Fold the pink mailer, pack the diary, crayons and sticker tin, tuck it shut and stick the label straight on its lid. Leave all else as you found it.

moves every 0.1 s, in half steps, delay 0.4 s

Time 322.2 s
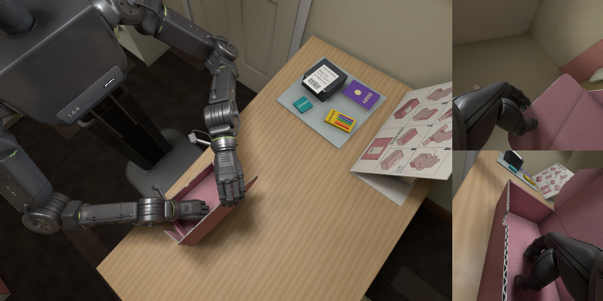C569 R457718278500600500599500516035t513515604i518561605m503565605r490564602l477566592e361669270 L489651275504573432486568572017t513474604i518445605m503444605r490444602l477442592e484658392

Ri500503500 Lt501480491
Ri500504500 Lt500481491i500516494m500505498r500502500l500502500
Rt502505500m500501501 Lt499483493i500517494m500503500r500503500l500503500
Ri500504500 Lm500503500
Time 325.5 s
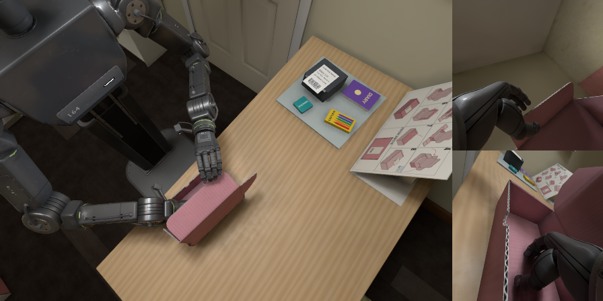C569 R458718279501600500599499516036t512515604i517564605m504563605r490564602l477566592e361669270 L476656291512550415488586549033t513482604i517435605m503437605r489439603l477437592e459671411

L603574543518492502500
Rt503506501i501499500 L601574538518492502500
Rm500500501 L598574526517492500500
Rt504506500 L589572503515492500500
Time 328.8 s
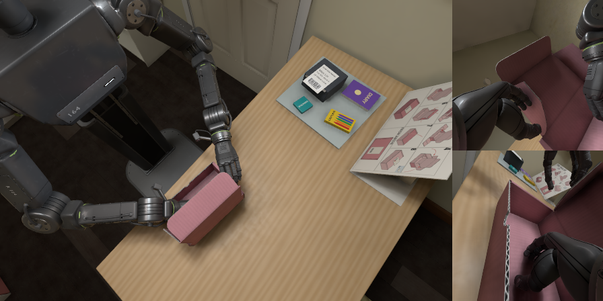C569 R457718279501600500599499516036t512515604i518564605m504564605r490564602l477566592e361669270 L488686295517570431484571568035t513485605i518438605m503437605r489436602l477434592e461669413

Rt505507501
Lm501498501
Li499500500
Rt505506500 Li499501500
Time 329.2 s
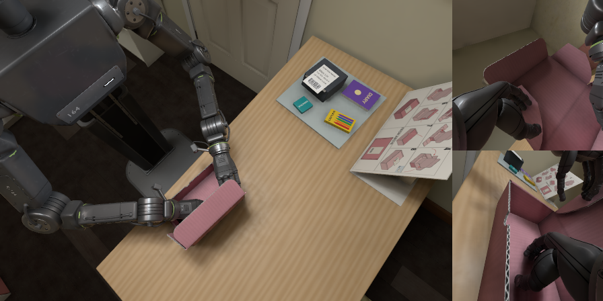C569 R457718279501600500599499516036t512515604i518564605m504564605r490564602l477566592e361669270 L487686285518570431482571568036t513485605i518436606m503438605r489436602l477434592e460672403

L497502510
Rt505505500 L486502540499502503500m500497501
R496514501501500497500m499501501 L477496573498504507500i500501500
R494482502503502490500 L478486601497504510500m499499500
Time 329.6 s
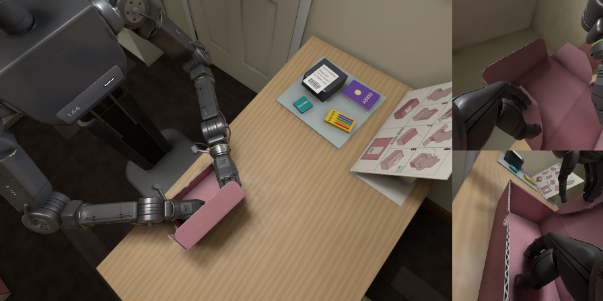C569 R457718278500600500599500516035t513516605i517563605m504564605r490564602l477566592e361669270 L488686285518570431482571568036t513485605i518435606m504438605r489436602l477434592e460672403

R490446502502502484500m499500501 L485470615496504512500m499501500
R478408500504504477500t501501499 L494454621496506512500m500501499
R458392502503502475500t497496499i500501500m500499499 L505446610501506513500
R439394498504502477500t496495500 L521454582510508513500
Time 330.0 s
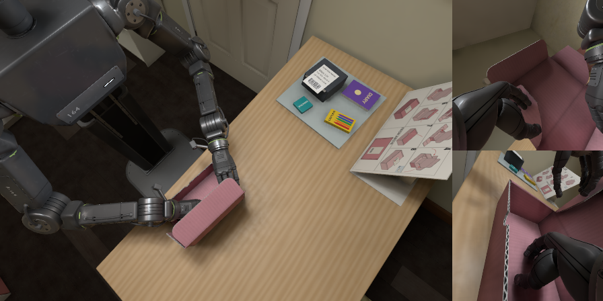C569 R457718278500600500599500516035t513516605i517563605m504564605r490564602l477566592e361669270 L486686289517570431482571568036t513485605i517436606m504436606r489436602l477434592e459671409

R423408490505504481500 L540472547519510516500
R408432478507506486500m500499500 L559488513529510519500
R396452466511506489500t499499500 L569500494538510520500
R393466452512506493500 L574508486542510518500e618392449
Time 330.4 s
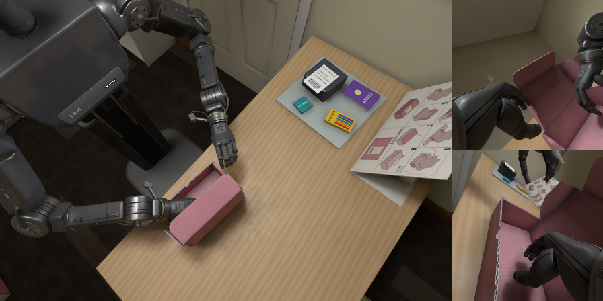C569 R455707278509600502599491514031t517520605i517563605m503565606r490564602l477566592e353668267 L484680309510570429479571567036t513485605i517437606m503436606r489436602l477434592e461659430

R401472434514508497500 L578510486543508517500e595410441
R419474416514510497500 L578510484542508518500e568448437
R441474399516510496500 L567506484534508517500e544480442
R458472388516512496500 L538500487521508511500
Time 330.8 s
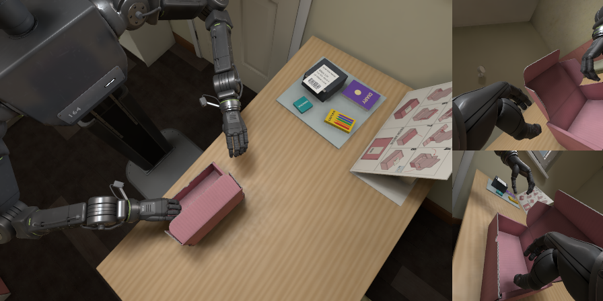C569 R440691275521598505597478510036t513515605i517564605m503564605r490564602l477566592e334659263 L493676316496580441476557579036t513485605i517437606m504436605r489436602l477434592e480641433

R472472380514512497500 L515498494
R483474380514512497500
R496476381512510497500
R509480380510508498500
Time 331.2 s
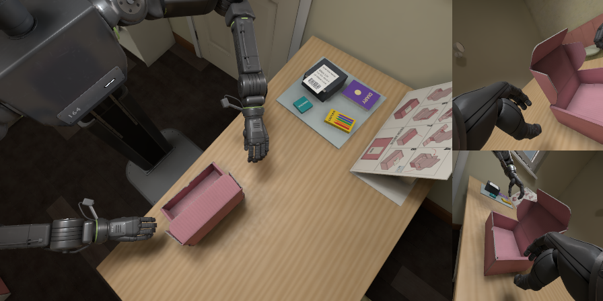C569 R425687262524596513597475503036t513515605i517564605m503563605r490564602l477566592e318640256 L506679314484592463475533591036t513485605i517437606m504436605r489436602l477434592e494629422

R520484382507506497500
R527484382507506497500
R525486400506506498500
R514492438504504499500
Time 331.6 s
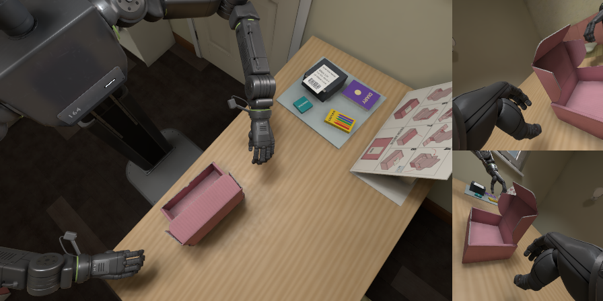C569 R422682240527594519596473494036t513515605i517564605m503563605r490564602l477566592e318632251 L508679313482593467476528593036t513485605i517437606m504436605r489436602l477434592e495629420

hold
hold
hold
hold
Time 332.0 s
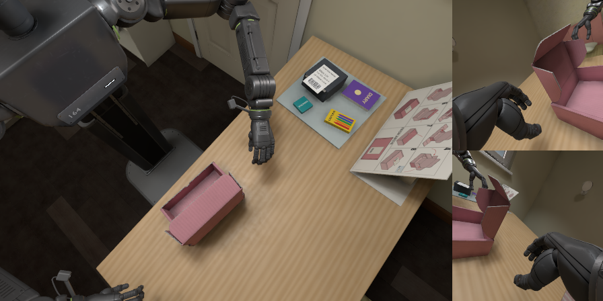C569 R425679221529593523596472490036t513515605i517564605m503563605r490564602l477566592e328639249 L508679313482593467476528593036t513485605i517437606m504436605r489436602l477434592e495629420

hold
hold
R501500502 L497498503
hold
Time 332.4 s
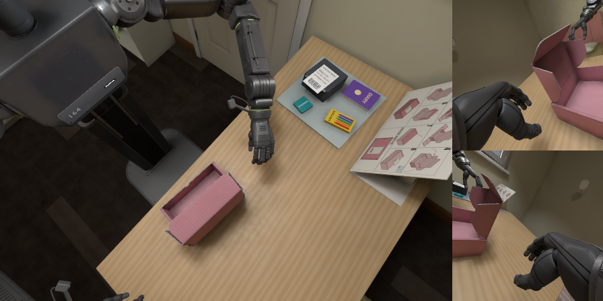C569 R426679216530592523595472489036t513515605i517564605m503563605r490564602l477566592e330640248 L508679313482593467476528593036t513485605i517437606m504436605r489436602l477434592e495629420

hold
R498498501
hold
hold
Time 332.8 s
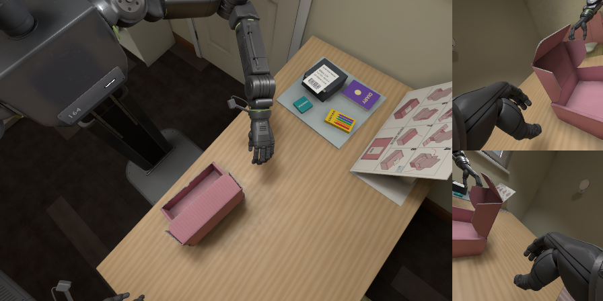C569 R427679216530593523595472489036t513515605i517564605m503563605r490564602l477566592e330640248 L508679313482593467476528593036t513485605i517437606m504436605r489436602l477434592e495629420

B500502498
B500511493
B500525484
B500538475
B500549468
B501556464
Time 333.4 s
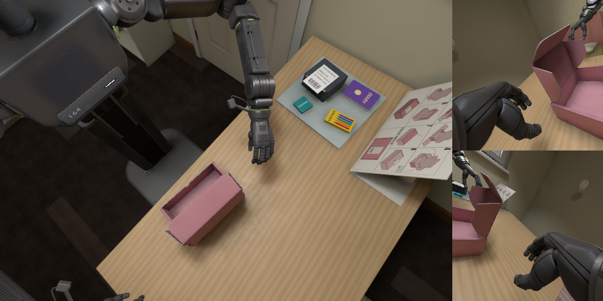C569 R426679216530592523595472488036t513515605i517564605m503563605r490564602l477566592e330640249 L508679313482593467476528593036t513485605i517437606m504436605r489436602l477434592e495629420

B501559462
B501557463
B501552466
B501543472
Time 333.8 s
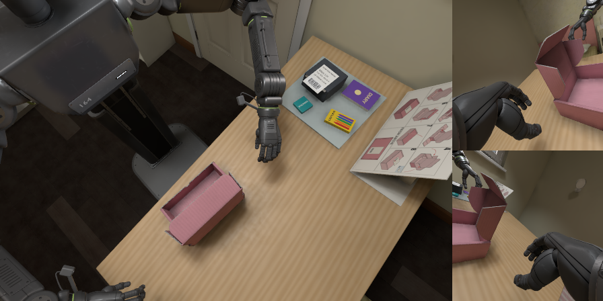C569 R427679224532592521594472482036t513515605i517564605m503563605r490564602l477566592e333640263 L515679316480593469483528594036t513485605i517437606m504436605r489436602l477434592e509629424

B500531480
B500517489
hold
hold
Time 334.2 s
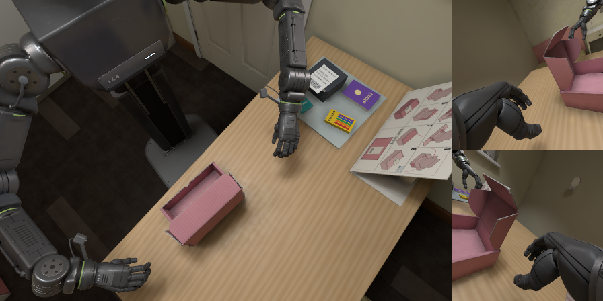C569 R429679238534593517592472472036t513515605i517564605m503563605r490564602l477566592e340640287 L527679319476593471493528596036t513485605i517437606m504436605r489436602l477434592e533629426

hold
hold
hold
hold
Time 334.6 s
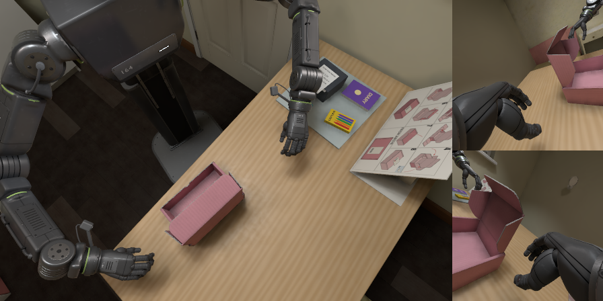C569 R430679242534593516590472468036t513515605i517564605m503563605r490564602l477566592e343640295 L532679320475593472497528596036t513485605i517437606m504436605r489436602l477434592e541629426

hold
hold
L516504516502484499500t500502500i500498500m500498500r500497500l500498500
L536510531503468501500t500508500i500492500m500492500r500492500l500492500
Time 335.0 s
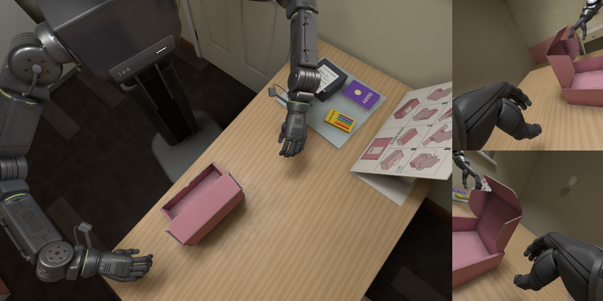C569 R430679242534592516590472468036t513515605i517564605m503563605r490564602l477566592e343640295 L531679319475593472497528596036t513485605i517437606m504436605r489436602l477434592e541629426

L549514544506458501500t500513500i500487500m500487500r500487500l500488499
L551514547506456501500t500517500i500483500m500484500r500483500l500486497
L551516547504456499500t500518499i500485500m500483500r500483500l500488495
L553516546504456499500t500514498i500490499m500486500r500489500l500492496
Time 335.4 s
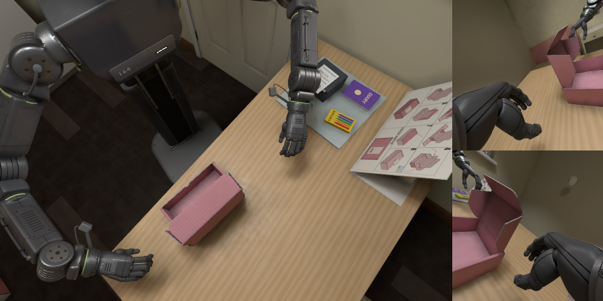C569 R430679242534593516590472468036t513515605i517564605m503563605r490564602l477566592e343640295 L532679320476593472495528596036t513485605i517436606m504436605r489436602l477434592e541629427

L552516545506454501500i500493498m500492500r500494500l500494497
L552514545506454501500r500496500l499495497
L553516546506454501500
L553516546506454501500
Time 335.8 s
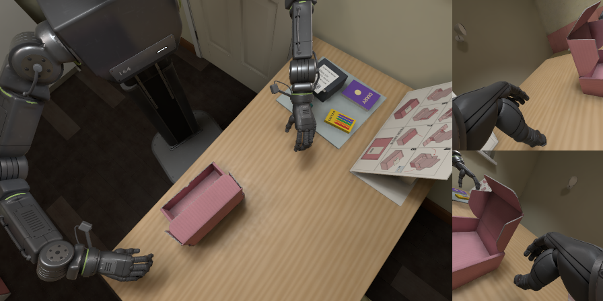C569 R430679242534593516590472468036t513515605i517564605m503563605r490564602l477566592e343640295 L541682328483594469470525592072t513503605i517418606m504419605r489418602l477419589e540626435

L553516546506454501500
L552516545506454501500
L552516545506454501500
L552516545505454504500
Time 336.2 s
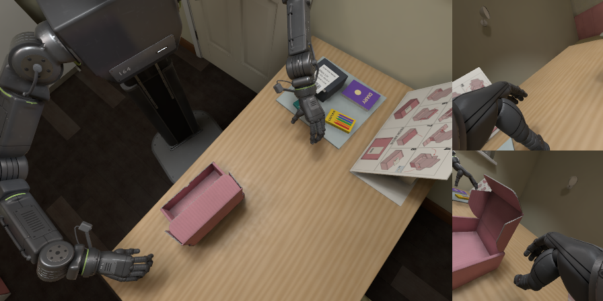C569 R430679242534593516590472468036t513515605i517564605m503563605r490564602l477566592e343640295 L551685335491594469445522581080t513510603i517411604m504411605r489410602l477414587e538626440

L552516545505454504500
L553516546505454504500
L553518546505456504500
L553516546505456504500
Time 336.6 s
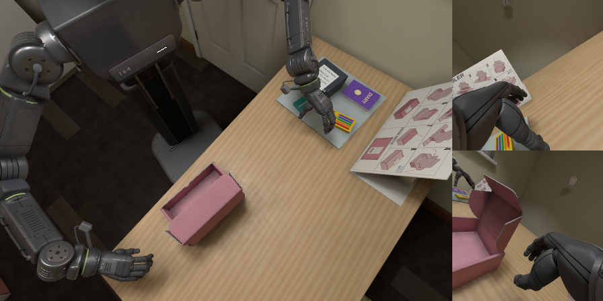C569 R430679242534593516590472468036t513515605i517564605m503563605r490564602l477566592e343640295 L560688343498595470425518563080t513510603i517411604m504411605r489410602l477415587e536626443

L553516546503454505500
L552516545503454505500
L552518545503454505500
L552518545503454505500e500518486
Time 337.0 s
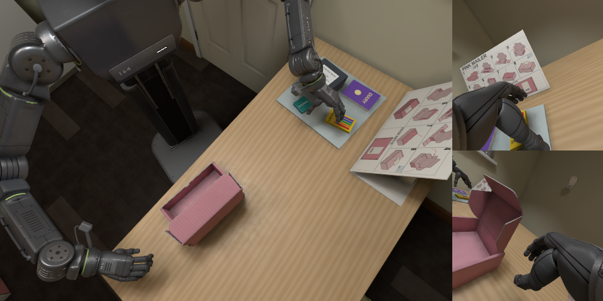C569 R430679242534593516590472468036t513515605i517564605m503563605r490564602l477566592e343640295 L570691351503596473410515541080t513510603i517411604m504411605r489410602l477414587e535627443

L552518545503454505500l500498499
L552516545503456505500
L552516545501456504500
L552516545501456504500
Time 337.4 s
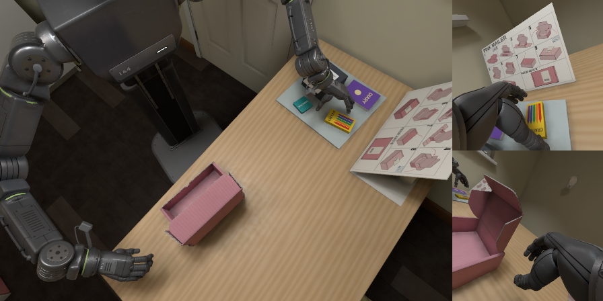C569 R430679242534593516590472468036t513515605i517564605m503563605r490564602l477566592e343640295 L580694359508597476402511514080t513510603i517411604m504411605r489410602l477414587e535630443

L552516545501454504500
L552516545501454504500
L552516545499454506500
L552516545499456506500
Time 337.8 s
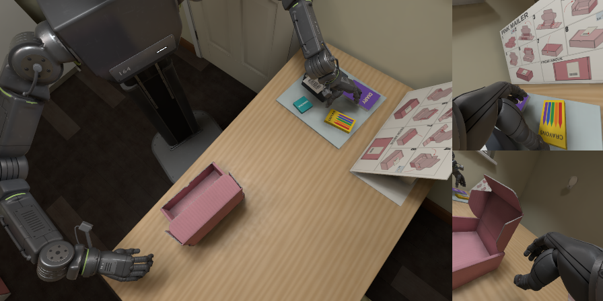C569 R430679242534593516590472468036t513515605i517564605m503563605r490564602l477566592e343640295 L589696366510597479401508490080t513510603i517411604m504411605r489410602l477413586e535633440

L551516543499456506500
L552514542501456504500
L554514543501454504500
L550514541501458504500
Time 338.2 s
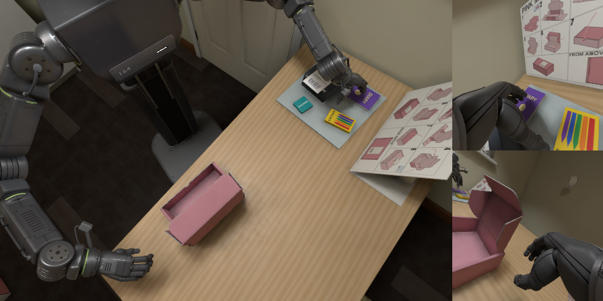C569 R430679242534593516590472468036t513515605i517564605m503563605r490564602l477566592e343640295 L600700375513598482409505460080t513511603i517411604m504411605r489410602l477412586e534638436

L532510529499470503500
hold
hold
hold
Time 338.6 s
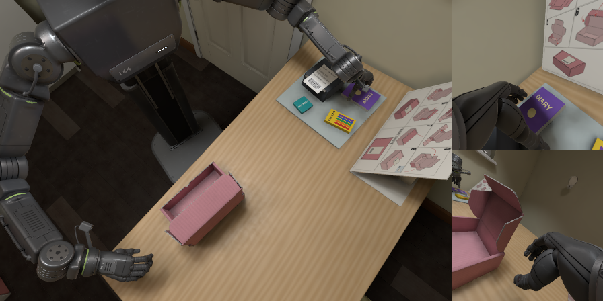C569 R430679242534593516590472468036t513515605i517564605m503563605r490564602l477566592e343640295 L610703383513598486423501436080t513511603i517411604m504411605r489410602l477412586e535642428

hold
hold
hold
Li500499500
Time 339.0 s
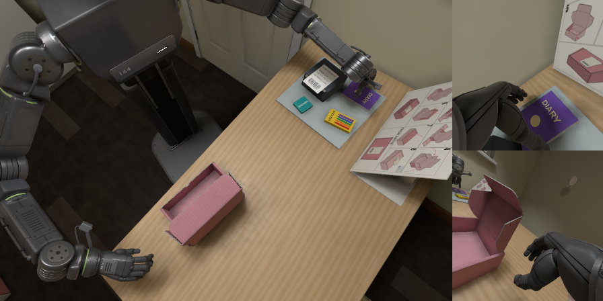C569 R430679242534593516590472468036t513515605i517564605m503563605r490564602l477566592e343640295 L614704386514598487432500427080t513511603i517411604m504411605r489410602l477412586e535643423

Lt500503499i500495499m500498499
Lt500510495i500488494m500492495r500495498l500498499
Lt500516490i500485490m500484490r500489494l499492494
Lt499517488i500484489m500484489r500483488l499489491
Lt500512490i500488490l498485486
Lt500506494m500492494r501492494
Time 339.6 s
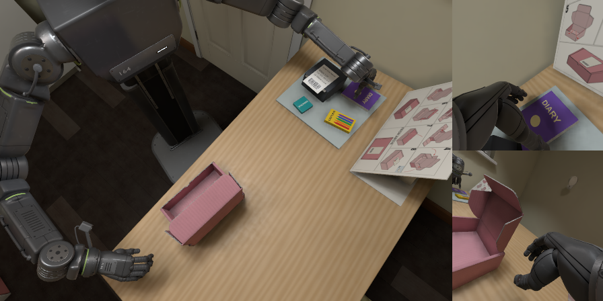C569 R430679242534593516590472468036t513515605i517564605m503563605r490564602l477566592e343640295 L614704386514598487432500427080t513511603i517410604m504411605r489410602l477412586e535643423

Li501494493r500494495
Li500498497l499497496
L499502503t500497502i500507505m500504503r500504503l501504504
L500516507t500492507i500513510m500511508r500512509l502509509
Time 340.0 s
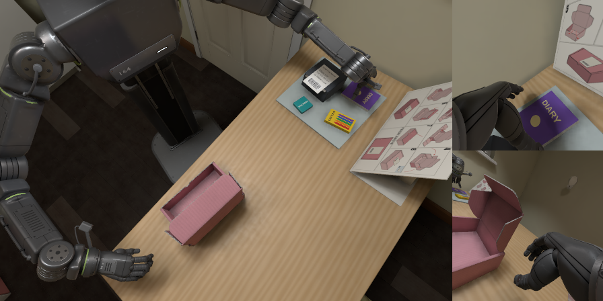C569 R430679242534593516590472468036t513515605i517564605m503563605r490564602l477566592e343640295 L614704386514598487432500427080t512529592i517394595m504394594r489395592l476403579e535643423

L501528512t500489509i500512509m500513509r500512509l501505505
L502534513500498500500t500490508i500506504m500505504r500505504l500504504
L502534511t500494504m500502502r500503502
L500530507t500502499i500503502
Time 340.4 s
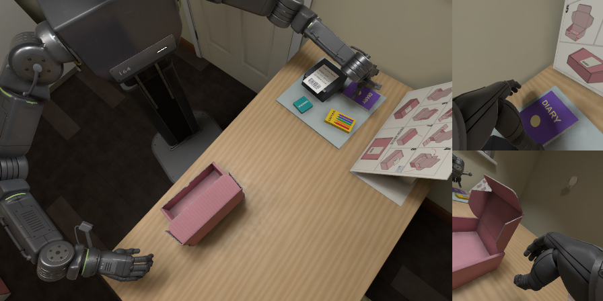C569 R430679242534593516590472468036t513515605i517564605m503563605r490564602l477566592e343640295 L614704386514598487432500427080t513531590i518391591m503390592r489390589l475397572e535643423

L498526504t500505496i500501501m500503502
L498524501t500500499i500501501
L498518501t500497502
L498510501
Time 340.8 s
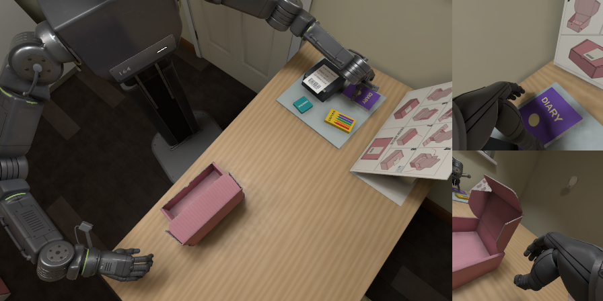C569 R430679242534593516590472468036t513515605i517564605m503563605r490564602l477566592e343640295 L615710388514598487432500426080t513519599i517402599m504400599r489401597l476405581e534645421

L497504499t500496502i500503501m500502500
Lt500491503i500506502m500504501
Lt500498500i500504502m500503502r500504502l500508506
Lt500497502i500503503m500503503r500505503l500509506
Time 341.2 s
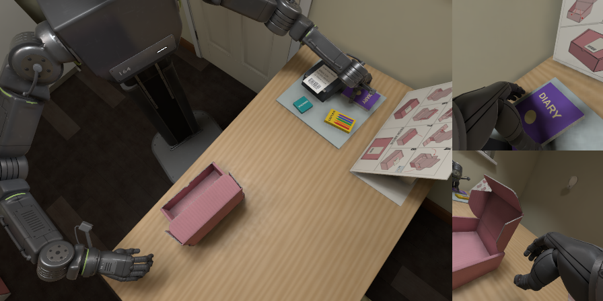C569 R430679242534593516590472468036t513515605i517564605m503563605r490564602l477566592e343640295 L615714389514598487432500426080t513522597i517403600m504403601r490402598l476405581e534647418

Lm500503503r500505503
Li500504502m500505502r500505503l500504502
Lt500496502i500506502m500506501r500505502l500501501
Lt500496502m500506501r500505501
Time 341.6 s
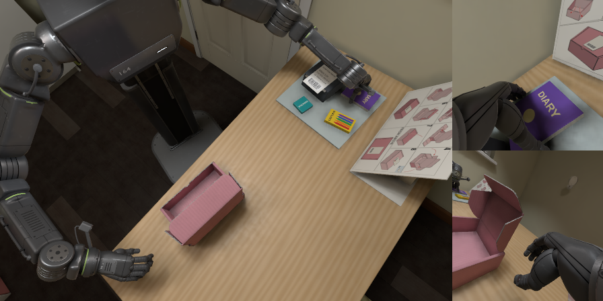C569 R430679242534593516590472468036t513515605i517564605m503563605r490564602l477566592e343640295 L615716388514598487432500426080t513514601i517408602m504406602r490403598l476406582e533647418

Lt500495502m500505500r500505500
Lt500496502i500497499m500505500r500505500l500501501
Lt500499500i500501500m499500500r500505500l500504502
Lt500492502i500507502m500501500r500506500l500505502
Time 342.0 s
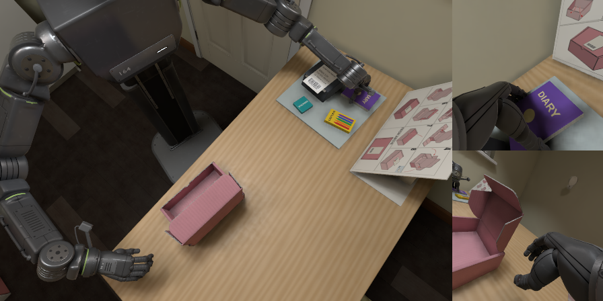C569 R430679242534593516590472468036t513515605i517564605m503563605r490564602l477566592e343640295 L615716388514598487432500426080t513513602i517411604m504411605r490409602l476414587e533647418

Lt500482504i500513503m500504501r500502500
Lt500477504i500514502m500506500r500504501
Li500512502r500505501
Lt500477504i500513501m500506500l500501501
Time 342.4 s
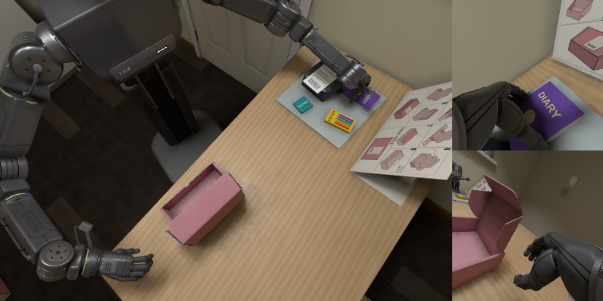C569 R430679242534593516590472468036t513515605i517564605m503563605r490564602l477566592e343640295 L615715388514598487432500426080t513511603i517412604m503414605r490415602l476416588e533647418

Lr500504501
hold
hold
L498494501
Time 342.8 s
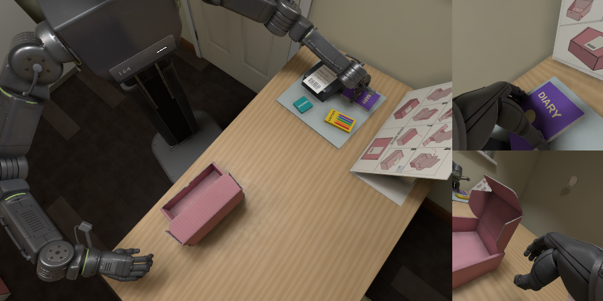C569 R430679242534593516590472468036t513515605i517564605m503563605r490564602l477566592e343640295 L615715388514598487432500426080t513509604i518416605m503415605r489416602l476420589e533647418

L498468501
L498436501499502498500e513472537
L490408492497508495500
L478396481493518493500
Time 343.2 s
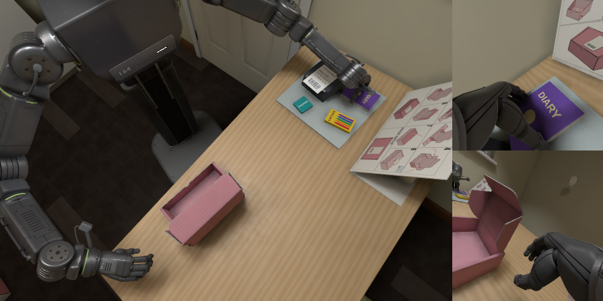C569 R430679242534593516590472468036t513515605i517564605m503563605r490564602l477566592e343640295 L615715388514598487432500426080t513509604i518416605m503415605r489416602l476420590e533647418

L466400468489528488500
L459410458487536485500
L453418452486538483500
L451422449484540484500
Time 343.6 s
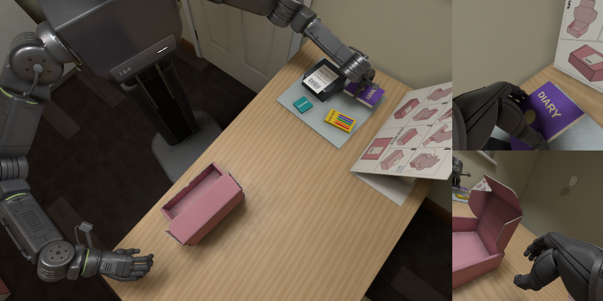C569 R430679242534593516590472468036t513515605i517564605m503563605r490564602l477566592e343640295 L614704387515598486430501428080t513509604i518416605m503416605r489416602l476420590e535643424

L451426449483542482500
L448430448483542482500t499478503r501504501e506424542
L441436448484544484500
L431448445488544486500
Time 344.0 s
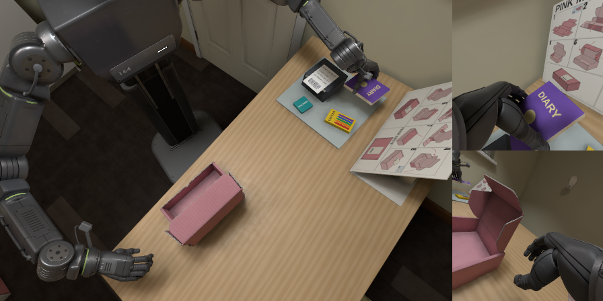C569 R430679242534593516590472468036t513515605i517564605m503563605r490564602l477566592e343640295 L607689380521595475417503444080t513509604i518416605m503416605r489416602l476420590e535634437

L417464445490546490500
L406480443493546490500
L396492443496548493500
L391496443496548493500i499513502m500506501r500503500
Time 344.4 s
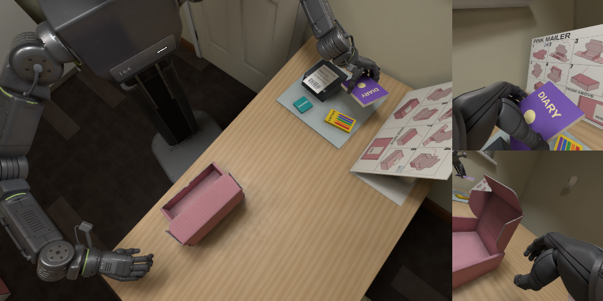C569 R430679242534593516590472468036t513515605i517564605m503563605r490564602l477566592e343640295 L598677370523589461406509466080t513509604i518416605m503416605r490416602l476420590e536622445

L389498443496548493500
L389498443496548493500
L389498443496548493500
L389498443494546492500
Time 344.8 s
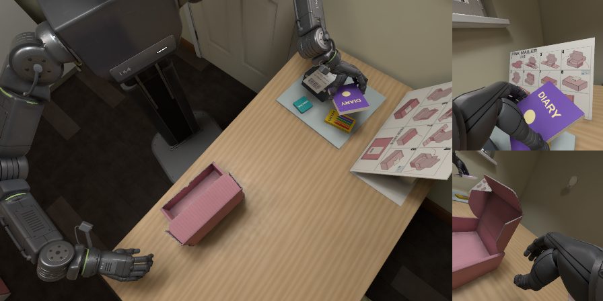C569 R430679242534593516590472468036t513515605i517564605m503563605r490564602l477566592e343640295 L584673360517587453402514489080t513509604i518416605m503416605r490416602l476420590e537612447

L385498440493546493500
L384498439493548493500
L384498439493548493500
L382498440492548496500e487564477
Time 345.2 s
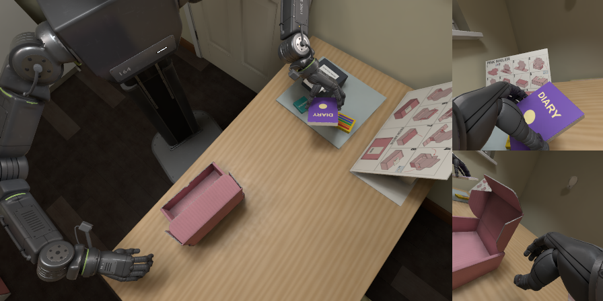C569 R430679242534593516590472468036t513515605i517564605m503563605r490564602l477566592e343640295 L562673348505585448404519521080t512509604i517416605m503415606r489415602l476420590e536615448

L381500443493548493500r500504501e488562472
L379506449494548492500e489560469
L376516463495544489500e483562471
L372524476498542487500
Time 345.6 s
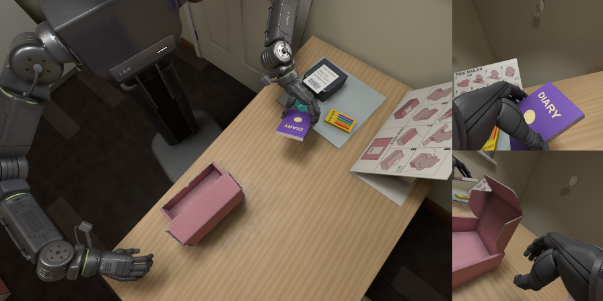C569 R430679242534593516590472468036t513515605i517564605m503563605r490564602l477566592e343640295 L541673337494583445415524546080t512509604i517416605m503416606r489415602l476420590e534627447

L370532487502540484500
L370538494502540482500
L371542498502540482500
L374542496503538483500
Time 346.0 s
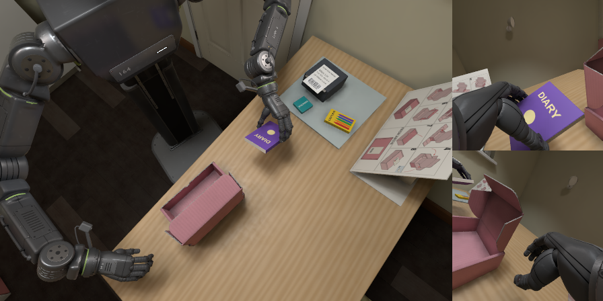C569 R430679242534593516590472468036t513515605i517564605m503563605r490564602l477566592e343640295 L519675329484583446432530567080t512509604i517416605m503416606r489416602l476420590e531638442

L377538479505530487500e461568449
L387534458508518490500e453578423
L408526425511502495500
L427516400514486503500
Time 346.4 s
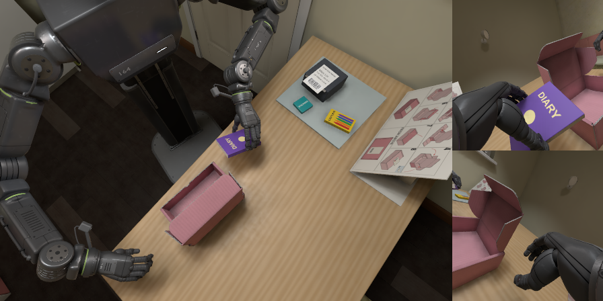C569 R430679242534593516590472468036t513515605i517564605m503563605r490564602l477566592e343640295 L497683328481585452453535581080t512509604i517416605m503416606r489416602l476420590e526649438

L442508382514476507500
L449506378516472509500t501479503
L454510379518470509500e410532353
L459520386521472513500e416514361
